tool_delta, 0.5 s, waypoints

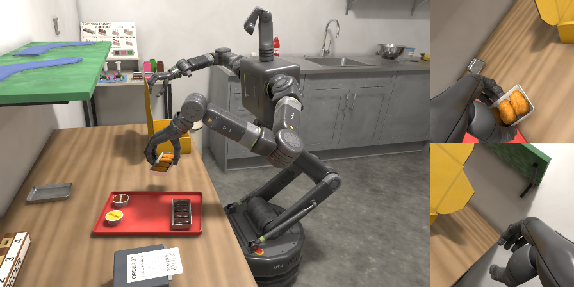R -305 443 1575, -43 85 -32, -68 -53 -51, 36, tips 15 21 124, 21 72 125, 4 73 125, -13 73 121, -28 75 109. L -152 478 905, 0 100 -1, 97 0 -24, 51, tips 16 -14 125, 21 -79 125, 4 -79 126, -13 -79 121, -28 -76 109. Base. Camera 595, 1 42 91, 100 -2 0

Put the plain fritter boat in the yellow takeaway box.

R500500500500500500501t500499500i500501500m500500500r500500500l501500500 L670483485500501548485t500495499i500503499m500502499r500501500l500500500 B500500500
